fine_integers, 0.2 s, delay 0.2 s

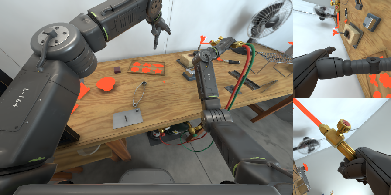R 673 -450 1018, 15 -92 -36, 49 -25 84, 0, tips 20 54 91, 17 37 54, 4 34 54, -9 31 49, -18 30 46. L 708 -44 1063, 53 29 -80, -49 87 -1, 81, tips 89 15 58, 23 -120 82, 4 -129 86, -15 -122 82, -33 -103 72. Base. Head 0 49. Camera 134 -2 1240, 66 0 -75, 0 -100 0
67288,-44986,101813,18513,5976,-1944,0,1963,5443,9092,1714,3679,5398,403,3437,5448,-870,3111,4933,-1764,2973,4623,70809,-4425,106280,-6427,24252,2061,8060,8926,1475,5787,2279,-12023,8167,374,-12874,8574,-1497,-12178,8221,-3326,-10292,7198,0,0,0,13,8485

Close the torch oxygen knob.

64471,-43071,101833,18573,5987,-1942,0,2046,6430,8344,1719,3784,5159,377,3531,5439,-937,3469,4747,-1717,3151,4360,70793,-4387,106292,-6430,24242,2045,8060,8901,1498,5817,2286,-12025,8163,371,-12861,8573,-1501,-12266,8081,-3341,-10238,7243,-20,-7,-2,17,8488
